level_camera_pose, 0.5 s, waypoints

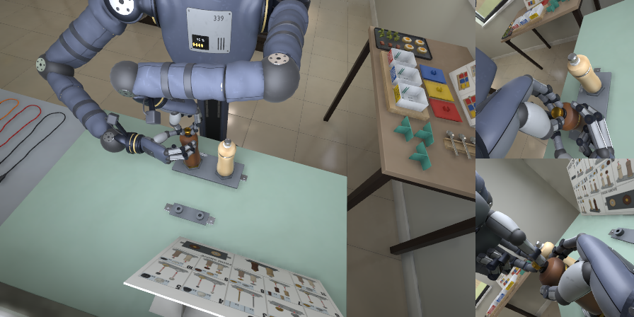R -104 562 439, 86 0 51, 51 -1 -86, 47, tips 15 14 124, 24 75 126, 7 76 125, -10 43 56, -22 41 51. L -102 525 442, 0 100 0, -90 0 -44, 12, tips 14 -32 124, 24 -59 125, 6 -60 124, -10 -43 56, -22 -42 51. Base. Camera 711, 7 83 55, 100 -9 0
R474640360586500551551499414047t500500500i500500500m500500500r500500500l500500500 L475631360500600500410500456012t500500500i500500500m500500500r500500500l500500500 B500500500

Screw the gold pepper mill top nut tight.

R474640360586500551551500414032t502533492i498483497m499483495l501499501 L475631360500600500411500455020t500503500i500496500m500496500 B501500500
